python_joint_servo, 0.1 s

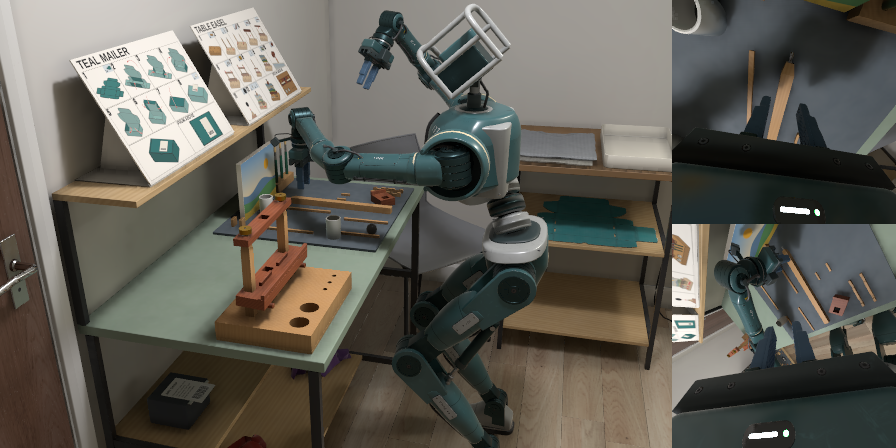R joints 114 54 -61 106 -61 94 97, 384 -162 371, 29 50 -81, -41 -70 -58, 24. L joints 84 -4 -69 53 -109 102 -129, 550 -36 78, 1 -1 -100, -4 -100 1, 37. Torso joints 276. Base. Camera -190 1940 835, 28 -88 -39, -95 -30 -3
right.servo_j([1.996, 0.941, -1.070, 1.847, -1.061, 1.646, 1.686])
right.gripper.move(0.024)
left.servo_j([1.459, -0.068, -1.196, 0.919, -1.898, 1.788, -2.257])
left.gripper.move(0.037)
torso.move(0.276)
base.move(0.000, 0.000, 0.000)

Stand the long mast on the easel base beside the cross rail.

left.servo_j([1.453, -0.068, -1.201, 0.915, -1.899, 1.786, -2.263])
